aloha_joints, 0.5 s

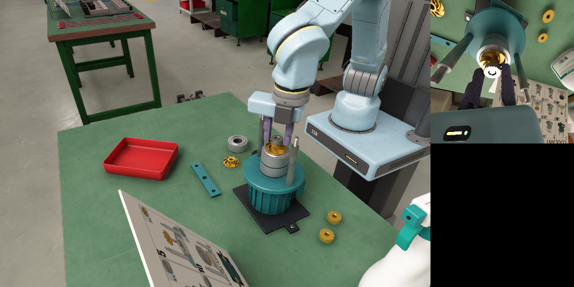R joints -28 32 -4 79 -21 82 -38, 568 238 1020, 0 0 -100, -61 79 1, 31. Torso joints 452. Camera 901 626 1364, -33 -74 -58, -90 43 -2
[-0.482, 0.551, -0.075, 1.380, -0.366, 1.440, -0.668, 0.43, 0.452]

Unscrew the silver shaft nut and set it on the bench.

[-0.641, 0.615, -0.370, 1.305, -0.210, 1.509, 0.304, 0.43, 0.451]
